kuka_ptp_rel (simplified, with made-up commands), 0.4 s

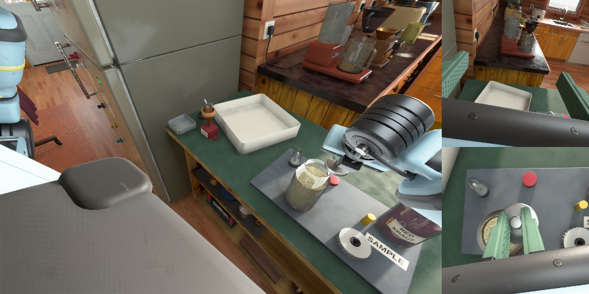R joints 105 12 -75 95 -133 94 71, 585 4 227, 57 4 -82, 7 -100 0, 15. L joints 40 72 48 119 -95 70 8, 422 478 568, 97 -21 -7, -22 -97 -5, 110. Torso joints 425. Base. Camera 168 51 556, 55 45 -70, 63 -78 0

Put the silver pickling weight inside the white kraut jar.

R: PTP_REL {A1 -0.51, A2 -4.49, A3 -1.48, A4 -1.55, A5 -2.04, A6 0.63, A7 2.86}
R: GRIP(0.3)
L: PTP_REL {A1 0.01, A2 0.17, A3 -0.13, A4 0.12, A5 -0.06, A6 -0.12, A7 0.23}
